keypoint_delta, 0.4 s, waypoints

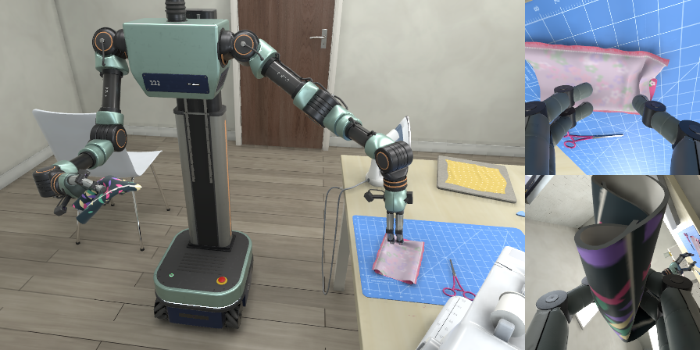R -379 445 734, 85 -18 -50, 40 83 38, 0, tips 0 -5 142, 12 8 143, -12 7 143. L 382 631 808, 19 98 -9, 44 0 90, 42, tips 0 30 145, 12 -29 147, -12 -29 147. Camera 1448, 0 48 88, 100 0 0

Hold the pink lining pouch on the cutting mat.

R500541500t500510495i500487493m500487494 L501501499501500503497499495t500500500i500500499m500500500
